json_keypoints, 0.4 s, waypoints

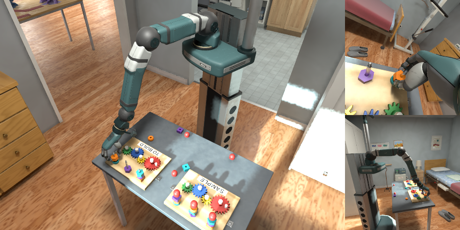R 673 72 64, 1 14 -99, 99 -10 0, 27, tips 15 25 124, 21 67 125, 4 67 125. Base. Camera 852 863 1020, -42 -61 -67, -82 57 -2
{"arm": {"points": [671.6, 55.0, 182.6, 649.7, 74.0, 63.8, 696.7, 69.2, 63.8], "thumb": [14.8, 24.8, 124.0], "index": [21.4, 67.2, 124.7], "middle": [3.6, 66.7, 125.1]}, "base": [0.0, 0.0, 0.000]}

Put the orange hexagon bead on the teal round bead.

{"arm": {"points": [671.1, 52.6, 172.5, 657.4, 73.6, 54.0, 689.4, 69.5, 54.0], "thumb": [15.7, 36.8, 121.1], "index": [21.1, 59.6, 122.8], "middle": [3.8, 61.6, 123.6]}}
